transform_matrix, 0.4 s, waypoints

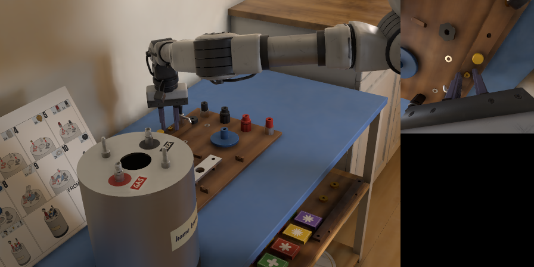R 837 -138 46, -1 0 -100, 88 47 0, 25. Base. Camera 215 1001 776, 36 -78 -51, -92 -39 -5
matrix: -0.471 0.882 -0.006 0.837 0.882 0.471 0.003 -0.138 0.005 -0.004 -1.000 0.046; gripper: 0.025
base: 0.000 0.000 0.000

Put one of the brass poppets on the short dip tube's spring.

matrix: -0.471 0.882 -0.005 0.837 0.882 0.471 0.002 -0.138 0.004 -0.003 -1.000 0.041; gripper: 0.000
